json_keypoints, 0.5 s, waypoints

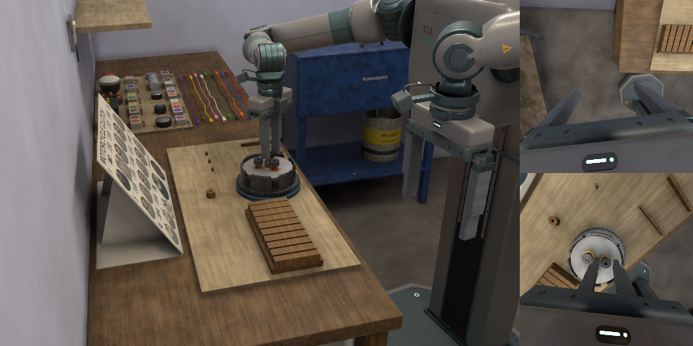R 448 -255 907, 0 0 -100, -90 -44 0, 32. L 455 391 1080, 0 0 -100, 0 -100 0, 128. Base. Camera 1021 976 1552, -36 -81 -46, -91 41 -2
{"right": {"points": [447.3, -255.1, 1026.6, 471.2, -244.0, 906.7, 424.2, -266.8, 906.6]}, "left": {"points": [455.2, 391.3, 1200.4, 455.1, 317.2, 1080.4, 455.0, 465.2, 1080.3]}, "base": [0.0, 0.0, 0.000]}

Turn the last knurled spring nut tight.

{"right": {"points": [447.5, -255.4, 1027.6, 444.2, -229.3, 907.6, 451.2, -281.1, 907.6]}, "left": {"points": [455.2, 391.3, 1200.3, 455.2, 317.3, 1080.3, 455.1, 465.3, 1080.2]}, "base": [0.1, 0.1, 0.000]}
